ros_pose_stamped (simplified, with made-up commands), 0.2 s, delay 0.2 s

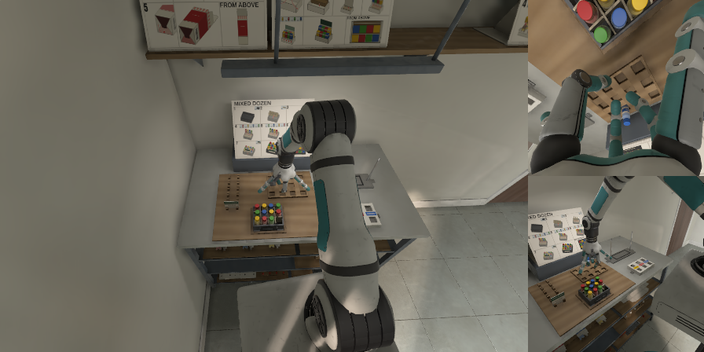R 631 -24 135, 0 -1 -100, 99 -12 0, 34, tips 0 -25 147, 110 -36 131, 15 20 147, -15 20 146, -113 -37 129. Base. Camera 19 174 961, 63 -11 -76, -17 -99 0
pose: {position: {x: 0.6307, y: -0.0245, z: 0.1352}, orientation: {x: 0.749, y: 0.662, z: -0.002, w: 0.002}}
gripper: {position: 0.0339}
thumb: {thumb_x: 0.0000, thumb_y: -0.0248, thumb_z: 0.1465}
index: {index_x: 0.1104, index_y: -0.0359, index_z: 0.1315}
middle: {middle_x: 0.0145, middle_y: 0.0202, middle_z: 0.1467}
ring: {ring_x: -0.0150, ring_y: 0.0203, ring_z: 0.1463}
little: {little_x: -0.1128, little_y: -0.0368, little_z: 0.1292}
base: {forward: 0.0000, left: 0.0000, turn_left: 0.000}

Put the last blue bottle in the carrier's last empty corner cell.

pose: {position: {x: 0.7209, y: -0.0775, z: 0.1280}, orientation: {x: 0.750, y: 0.662, z: -0.002, w: 0.003}}
gripper: {position: 0.0337}
thumb: {thumb_x: 0.0000, thumb_y: -0.0249, thumb_z: 0.1465}
index: {index_x: 0.1135, index_y: -0.0370, index_z: 0.1284}
middle: {middle_x: 0.0143, middle_y: 0.0204, middle_z: 0.1468}
ring: {ring_x: -0.0150, ring_y: 0.0204, ring_z: 0.1463}
little: {little_x: -0.1132, little_y: -0.0366, little_z: 0.1287}
